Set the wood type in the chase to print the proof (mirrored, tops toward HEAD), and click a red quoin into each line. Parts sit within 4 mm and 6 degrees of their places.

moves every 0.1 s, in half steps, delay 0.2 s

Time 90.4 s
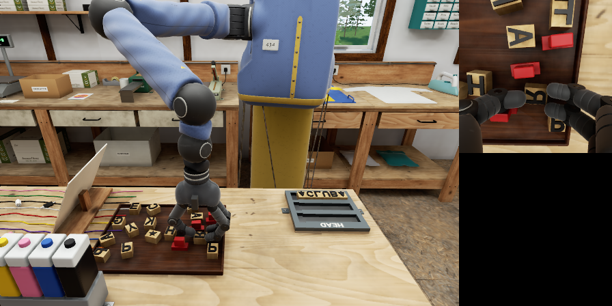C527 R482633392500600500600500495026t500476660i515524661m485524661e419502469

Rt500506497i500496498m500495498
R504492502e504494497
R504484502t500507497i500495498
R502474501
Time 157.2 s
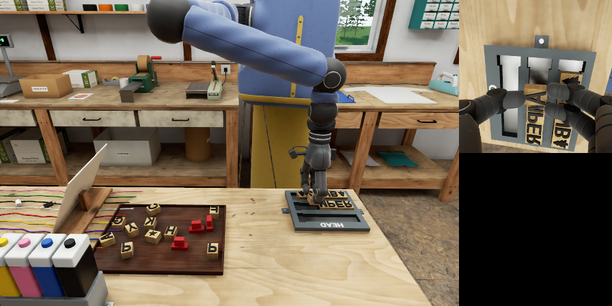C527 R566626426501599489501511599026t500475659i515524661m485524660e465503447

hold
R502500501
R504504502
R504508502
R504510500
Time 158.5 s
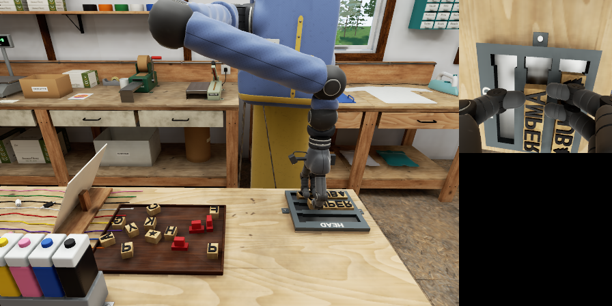C527 R566630427501599489501511599026t500475659i515524661m485524660e465506446

R504506497515500501500
R504506497513500500500
R505504498
R505502498503500499500
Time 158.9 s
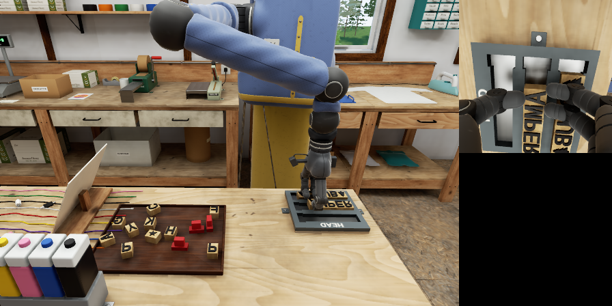C527 R566631426501600497501503600026t500475659i515523660m485523660e466508446

R509502500
R509500500
hold
Rt500504498i500496498m500497499
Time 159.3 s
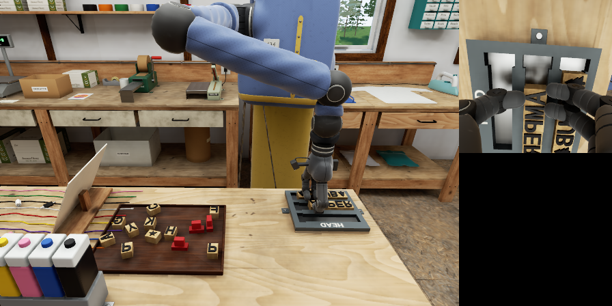C527 R567632426501600501501499600026t500475659i515523660m485523660e467509446

Rt500501500i500499500m500499500
Rt500499500i500501500m500501500
Rt500497500i500503500m500503500
hold
hold
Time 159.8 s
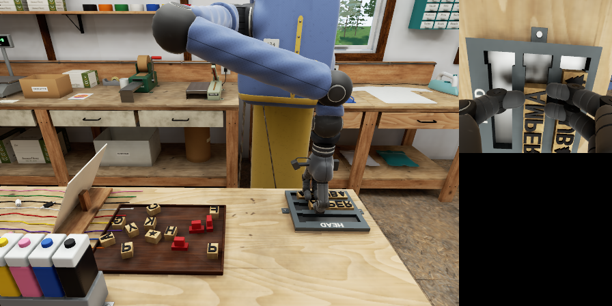C527 R567632426501600501501499600027t500475659i515523660m485523660e468509446

hold
hold
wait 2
R499486502502498501500t500502500i500499500
R493472501502494501500t500504499i500498499m500498500e497458501
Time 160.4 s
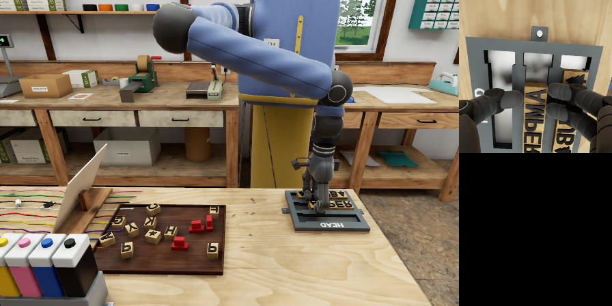C527 R568633426501600501501499600032t500472659i515526661m485526660e468509446

R475458500500490500500t500504500i500496500m500497500e490426506
R454450500499488502500t500502499i500498499m500499499e463428514
R425448500500486500500t500503499i500497499m500498499e434446526
R401452499500484500500t500499500i500499500m500499500
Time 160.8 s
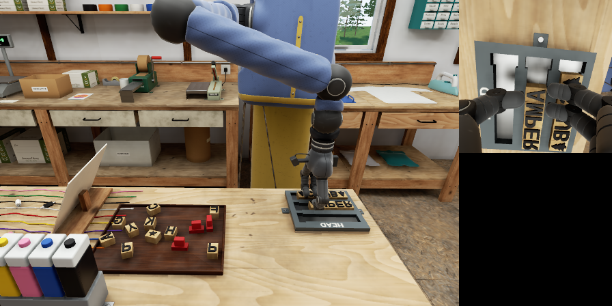C527 R565628426501600501496499600027t500475658i515524660m485525660e467500446

R386458497500482500500t500501500i500498500m500498500
R381468497500480500500t500500501i500500501m500499501
R380476499502480501500t500502500i500499500m500499500e402472552
R380480499501478503500t500500501i500501500e407472554
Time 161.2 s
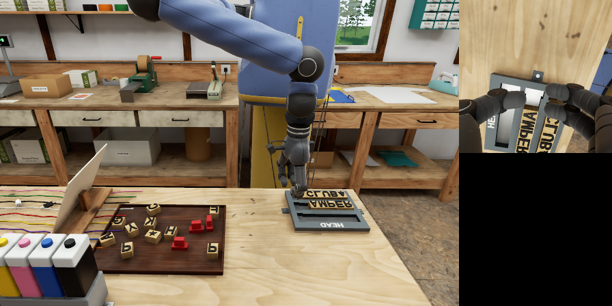C527 R545618425501600500485500599024t500476658i515522660m485523659e449490454

R380484499499478502500t500499500e412478557
R378488498500478500500t500499500e415484561
R377490497500478500500
R376496499501478503500
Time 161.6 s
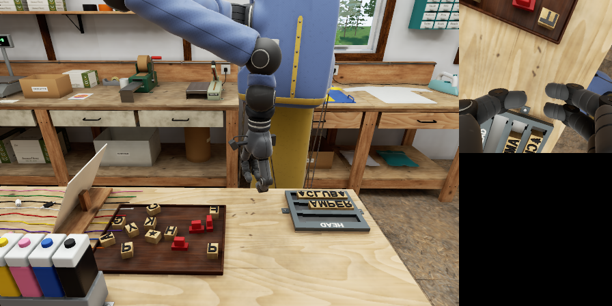C527 R522614425500600500471500596023t500477659i515522660m485522660e428484466

R378500498501478503500e419512566
R379504496500478500500e423518567
R378508498500480500500e433510566
R380510499499480502500
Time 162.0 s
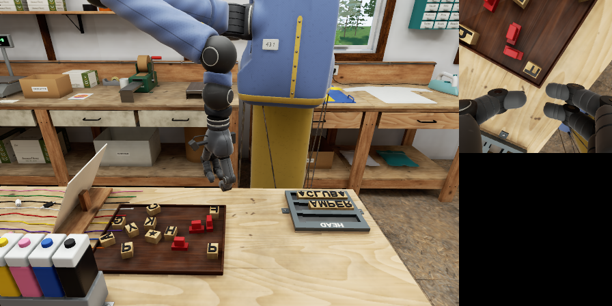C527 R491613424500600500453500588024t500476659i515523660m485522660e410482480

R385516499499482502500
R389520499499484502500
R401526499499486502500e464514542
R420528500499488502500e475514530
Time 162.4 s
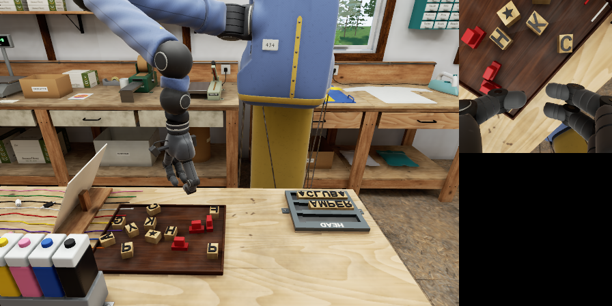C527 R464616423501600500440500580024t500476659i515523660m485522660e396484494

R444528499501490503500e484516517
R462528500499494502500e491520509
R481522501
R492514502
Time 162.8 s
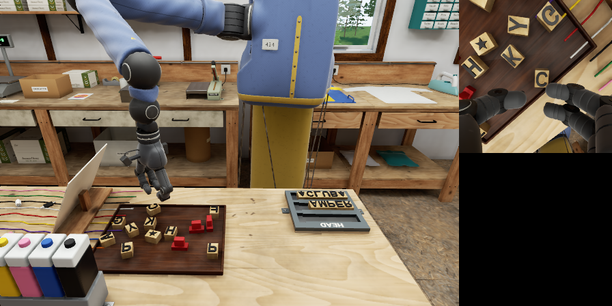C527 R446623422500600500433500574024t500476659i515523660m485522660e390487501

R500504500500500500500
hold
hold
hold
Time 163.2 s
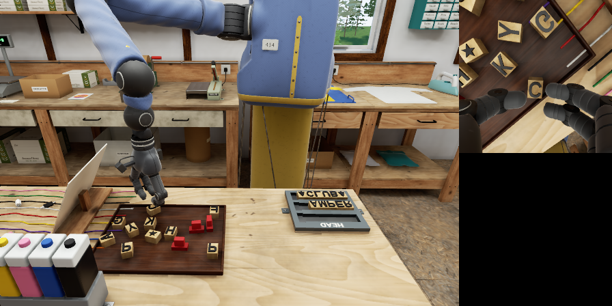C527 R443627422500600500432500574024t500476659i515523660m485522660e389489502

hold
hold
hold
R504496502
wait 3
R501506503
R501516503
R503522504
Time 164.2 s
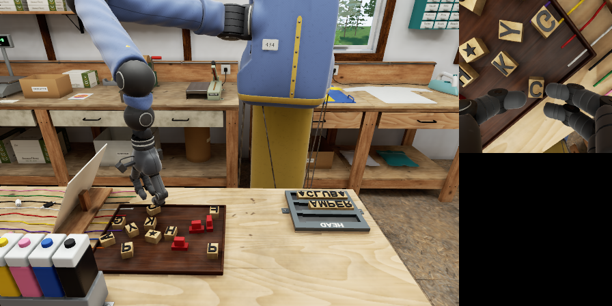C527 R443626422500600500432500574024t500476659i515523660m485522660e389489502

R503522504499498502500
R503518504
R502512501
R502508501
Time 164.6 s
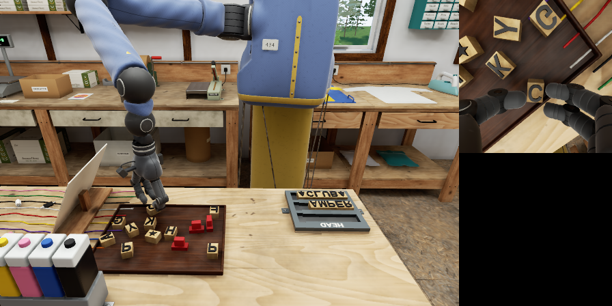C527 R443631422500600500432500573024t500476659i515523660m485522660e389492501

hold
R502500501
Rt500504500i500496500m500496500
Rt500505500i500495500
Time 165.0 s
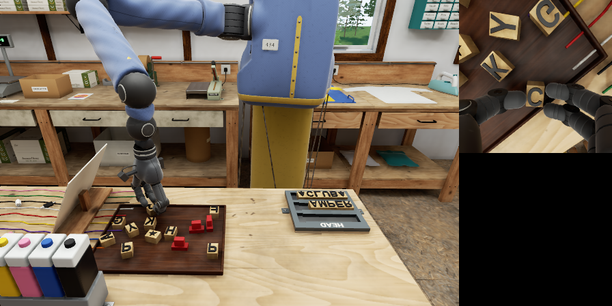C527 R443634422500600500432500573024t500476659i515523660m485522660e390493500

Ri500495500m500496500
Rt500499500i500499500m500500501
Rt500501498i500499499m500498499
Rt500504497i500497498m500497498
R504496502t500503499i500498499m500498499
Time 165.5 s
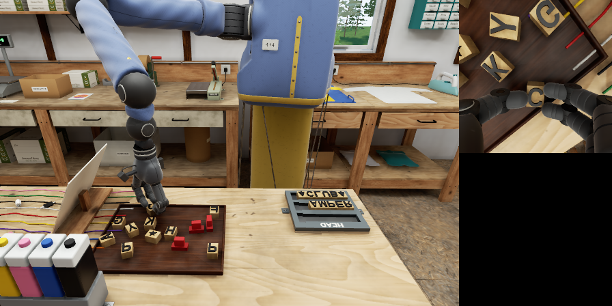C527 R443634422500600500432500573019t500479659i515520660m485520660e390493500

R504492502t500504499i500497499m500497499
R502486501t500505498i500496499m500496499
R502476501
R502468501t500506497i500495498m500495498
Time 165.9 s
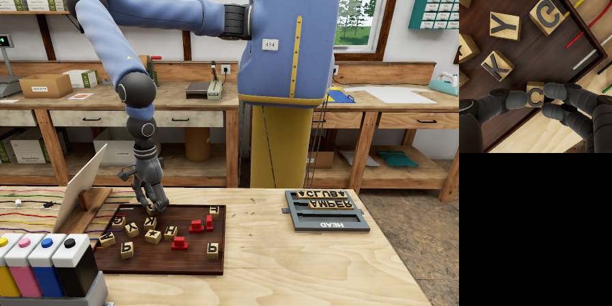C527 R443633422500600500432500573019t500479659i515520660m485520660e390493500

R504462502
R504462502e500480504
R502474501
hold
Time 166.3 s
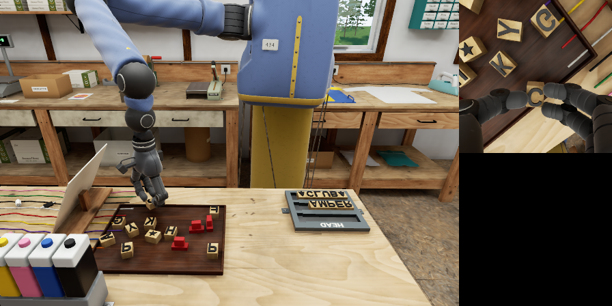C527 R443627422500600499432500573018t500479659i515519660m485519660e389490502

hold
hold
R508486502500510500500
R519472503500520500500
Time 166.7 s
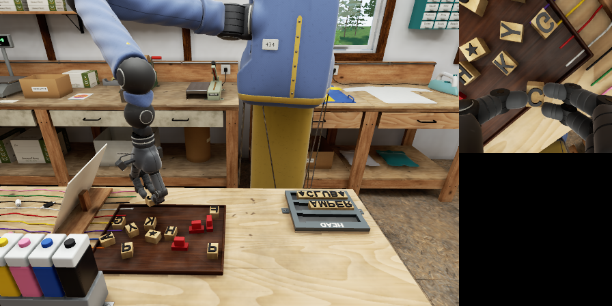C527 R443625422500600500432500573018t500479659i515519660m485519660e389488502

R539464503500530500500
R564464503500542500500
R592464502502552501500e526496464
R612468503502558501500e538496450
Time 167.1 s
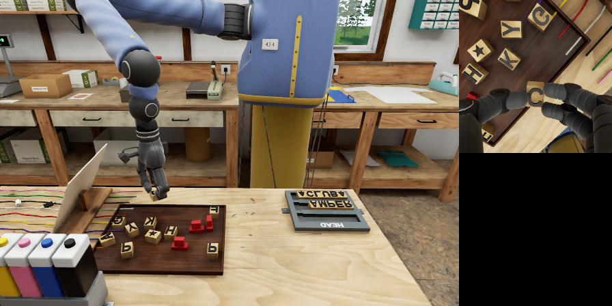C527 R448620423500600500446500584018t500479659i515519660m485519660e389487502

R625472504499564502500e547500442
R629478506500568500500e551508439
R627484505500572500500e555514436
R622490505498574499500e556518439
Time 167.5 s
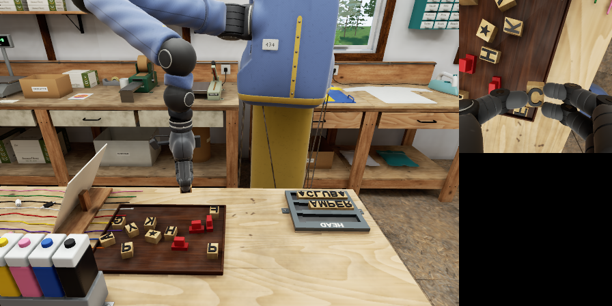C527 R473614423499600499488500599018t500479659i515519660m485519660e397485492

R622494505496574498500
R620496505496572500500
R620498505496572500500
R622502505495572497500e570522442
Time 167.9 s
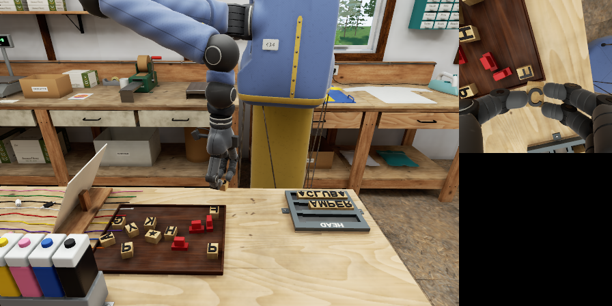C527 R499612424500600498541502591018t500479659i515519660m485519660e410488478

R624506506493572496500
R626510507490570497500
R627516505490568497500e600504440
R624520506491564495500e607494444
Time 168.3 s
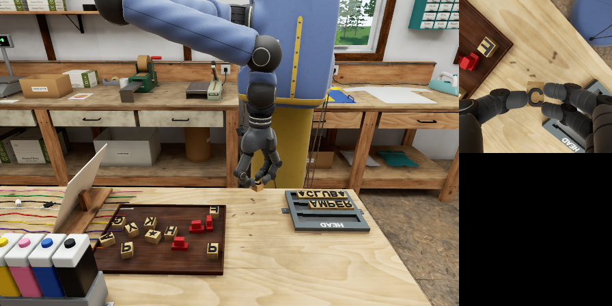C527 R525613425499600494582504558018t500479659i515519660m485519660e427493465

R613524506492556493500e597494455
R593528505494550494500e588498463
R571530504494538494500e569508473
R551532502496526495500
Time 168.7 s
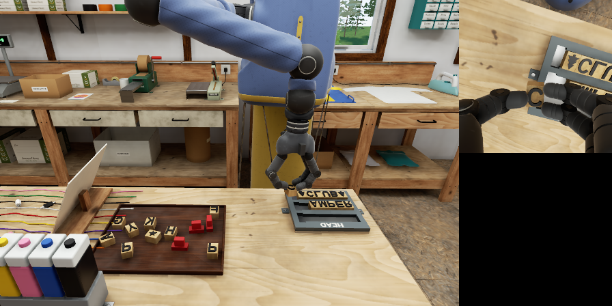C527 R550619426499599489599503516018t500479659i515519660m485519660e450493452

R530528503497514496500
R514520503
R504508500
R502502501
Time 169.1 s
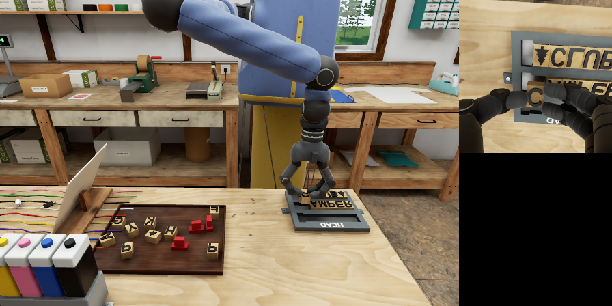C527 R560625426499599487600501499018t500479659i515519660m485519660e462496448

hold
hold
hold
hold
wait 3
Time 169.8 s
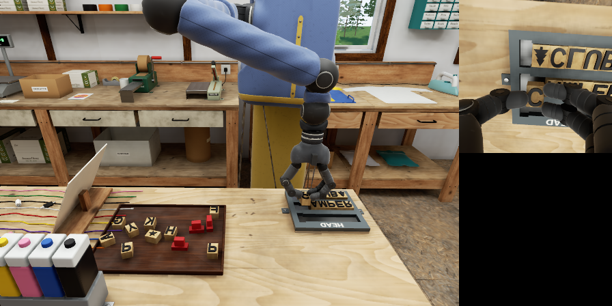C527 R560626426499599487600501499018t500479659i515519660m485519660e462498448

R502500501
R502504501
R501508503
R503510504502502501500
R504510502
R504508502500500500500
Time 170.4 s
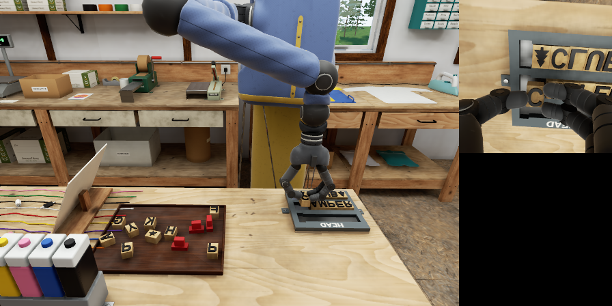C527 R559628426499599487600501499018t500479659i515519660m485519660e462499448

R504506502
R502504501
R503502504
R502500505
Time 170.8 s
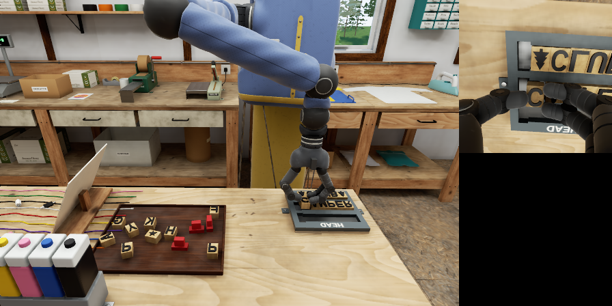C527 R560630427499599488600501499018t500479659i515519660m485519660e463500447

R503500504504500500500
R502502501509500500500
R503502499513500500500
R501502498514500499500
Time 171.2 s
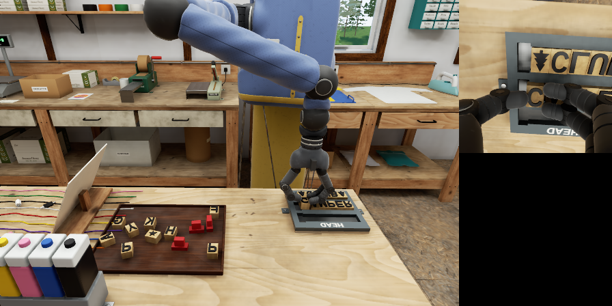C527 R560630427499599490600501499018t500479659i515519660m485519660e463501447

R504502497512500499500
R505500498509500500500
R510500499
R509500500
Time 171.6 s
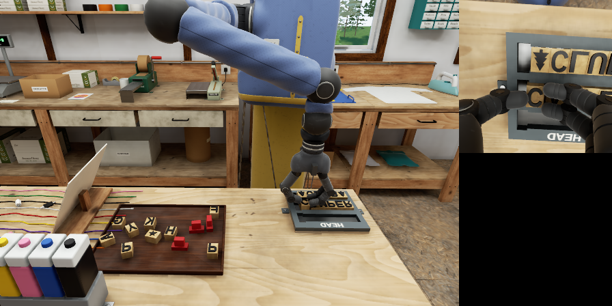C527 R560631426500600499600500499018t500479659i515519660m485519660e463503447

R508498502
R504498500i500495498
Rt500503498i500498499m500498499
Rt500500499i500501500m500501500
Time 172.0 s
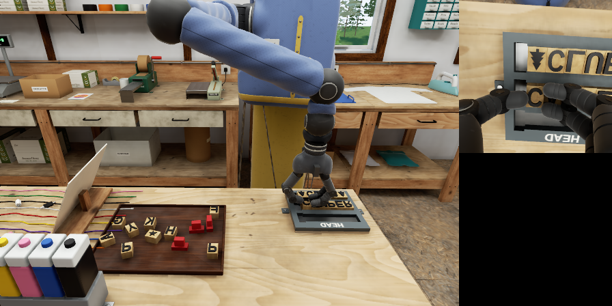C527 R561632426499600500600501499018t500478659i515519660m485519660e464503447

Rt500498500i500502500m500502500
Rt500497500i500503500m500503500
Ri500503500m500503500
hold
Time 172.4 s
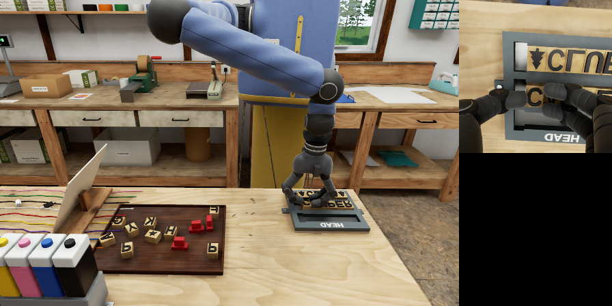C527 R561632426500600500600500499020t500477659i515520660m485520660e464503447

hold
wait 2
R499486502500506500500e499492502
R492472498500514500500e491482504
R473460492499526502500
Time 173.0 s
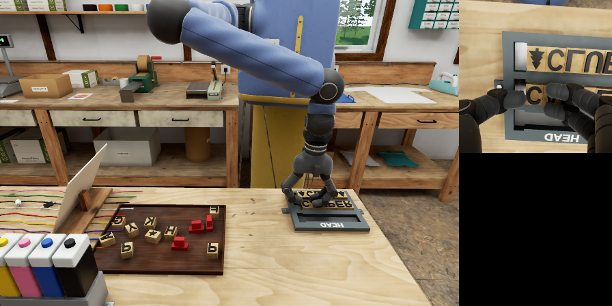C527 R561631426500600500600500498025t500475659i515522660m485522660e464503447

R450452487500534500500e454454518
R423452479500542500500e437438528
R400454471500546500500t500501500e419454536
R387462469500550500500e407476543
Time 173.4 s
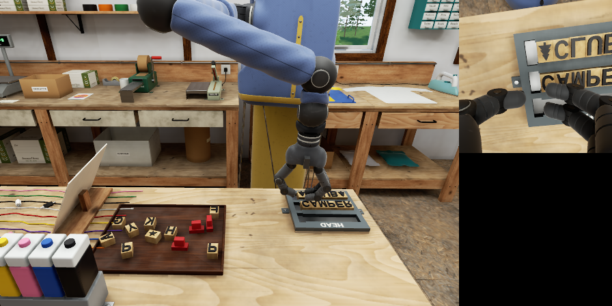C527 R553623424500600500597500478025t500475659i515523660m485523660e459497449

R382472466500554500500
R380478465500558500500
R380482465499560502500
R380488465499560502500e425506546
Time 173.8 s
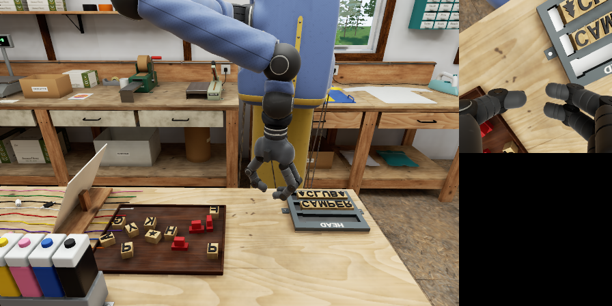C527 R528616416500600500582500442024t500476659i515523660m485523660e440489458

R381492463499562502500e430506546
R380496465499562502500e446484541
R378500466499560502500e454480539
R380502465499556502500e451496540
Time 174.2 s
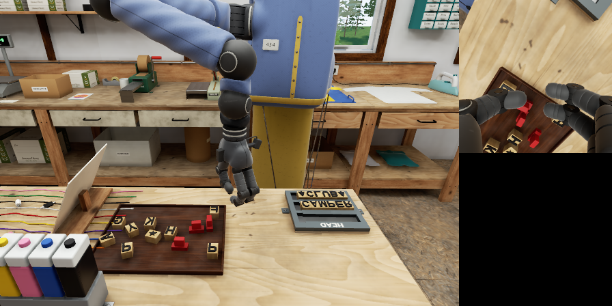C527 R502614408500600500547500412024t500476659i515523660m485523660e422490468

R380510465500554500500e453518536
R382516466500552500500
R390520468499548502500
R403524473498542504500
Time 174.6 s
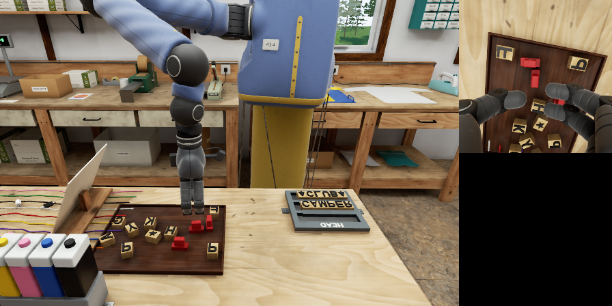C527 R478615401500600500512500401024t500476659i515523660m485523660e411489477

R421524478498536504500e485524510
R443528483499526502500
R461526488499516502500
R480522496499508502500
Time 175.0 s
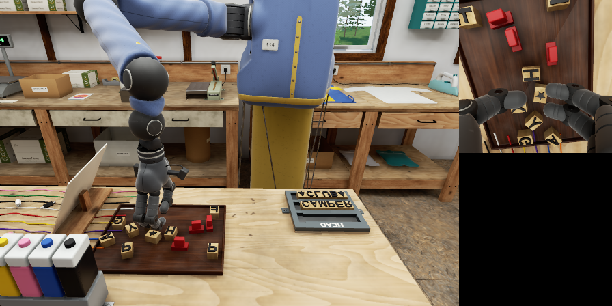C527 R455622394500600500477500403024t500476659i515523660m485523660e405494482

R494514499
R502506501
hold
hold
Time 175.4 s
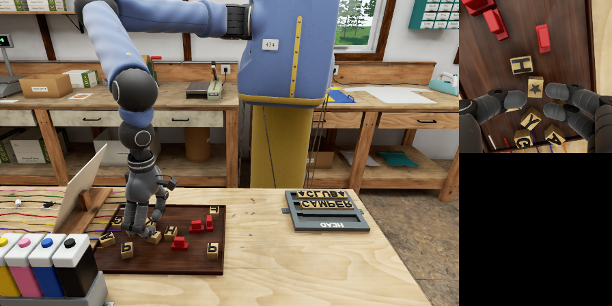C527 R450626393500600501471500404024t500476659i515523660m485523660e404498482

R502496501
hold
R502502501
R502512501
R502518501
R502520501
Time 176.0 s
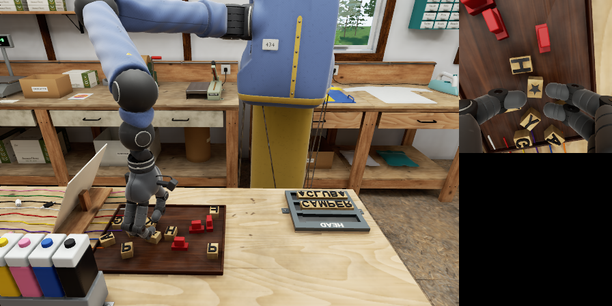C527 R450627393500600500471500404024t500476659i515523660m485523660e404498482

R502518501
R502516501
R501510503
R501506503
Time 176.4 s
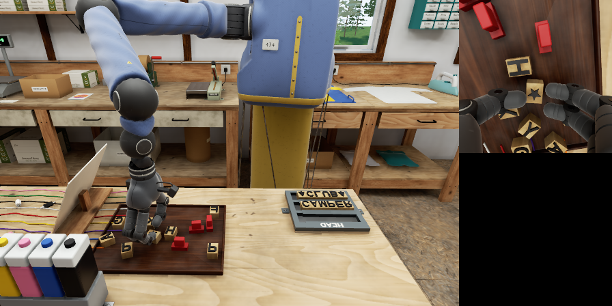C527 R450632393500600500471500404024t500476659i515523660m485523660e405502481

hold
hold
Rt500504500i500496500m500496500
Rt500505500i500495500m500495500
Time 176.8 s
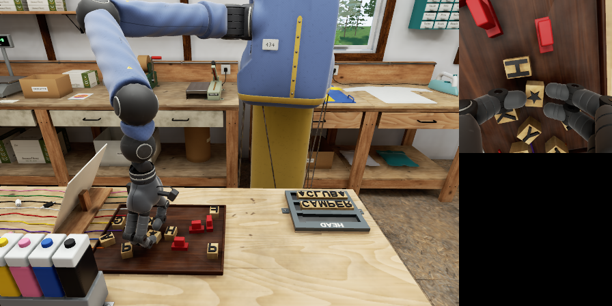C527 R450634393500600500471500404024t500476659i515523660m485523660e405503481

Ri500495500m500495500
Rt500499500i500499500m500500499
Rt500502498i500498499m500499499
Rt500503497
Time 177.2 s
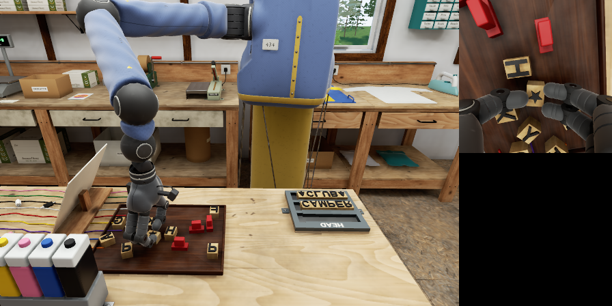C527 R450634393500600500472500404019t500479660i515520661m485520660e405503481

Ri500498499m500497499
R504492502t500504498i500497499
R504486502
R502476501t500505498m500496499e499486502
R502468501i500496498
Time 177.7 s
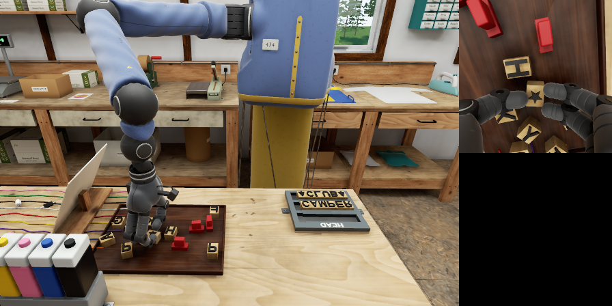C527 R450633393500600500471500404019t500478659i515519660m485520660e405503481

R502462501500498500500t500506497i500495498m500495498
R502462501
R504474502
hold
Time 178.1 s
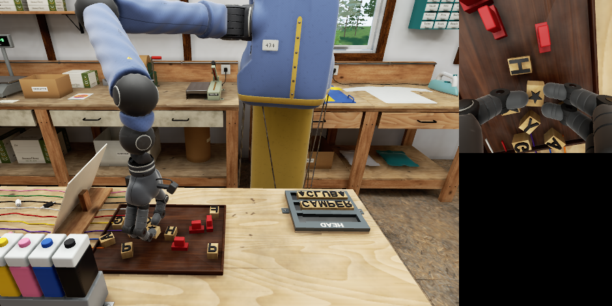C527 R450628393500600500472500404019t500479659i515519660m485520660e404499482

hold
hold
R506484501500496500500
R514472503500490500500
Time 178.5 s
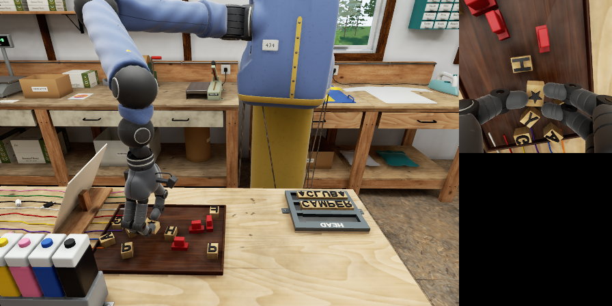C527 R450625393500600500472500404019t500479659i515519660m485520660e404497483

R536460506500480500500
R561456510500472500500e520472484
R589458512500468500500e528470477
R610462516500466500500e540472467
